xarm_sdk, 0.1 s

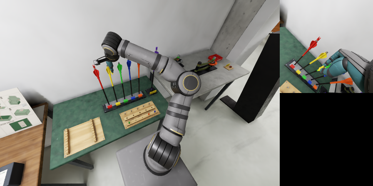R 515 60 456, 0 0 -100, 100 0 0, 0, tips 13 30 104, 13 47 106, 6 37 58. Base. Camera 9 125 825, 59 -28 -76, -43 -90 0
arm.set_servo_cartesian([514.5, 60.0, 455.6, -179.9, 0.1, 90.1])
arm.set_gripper_position(0)
arm.move_thumb(12.7, 30.4, 104.4)
arm.move_index(13.4, 47.3, 105.7)
arm.move_middle(5.6, 36.6, 57.5)
base.move(0.0, 0.0, 0.0)

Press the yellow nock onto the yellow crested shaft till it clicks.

arm.set_servo_cartesian([569.5, 67.5, 478.1, -180.2, 0.1, 90.0])
arm.set_gripper_position(6)
arm.move_thumb(12.9, 34.4, 103.4)
arm.move_index(13.6, 43.4, 104.5)
arm.move_middle(5.6, 36.6, 57.8)
base.move(-0.1, 0.0, 0.0)
